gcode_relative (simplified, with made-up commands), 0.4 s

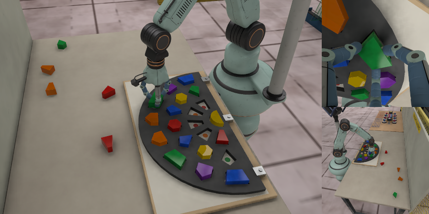R 398 159 54, -1 0 -100, -8 -100 0, 46, tips 0 -34 146, 20 11 146, -30 19 146. Base. Camera 583 918 742, -19 -70 -69, -97 24 2

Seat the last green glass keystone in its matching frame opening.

G91 G1 X-0.1 Y-0.3 Z-9.8 A0.0 B0.0 C0.0 S31.0
M100 (index) -0.6 1.1 1.1
M100 (middle) -1.2 -1.4 0.7
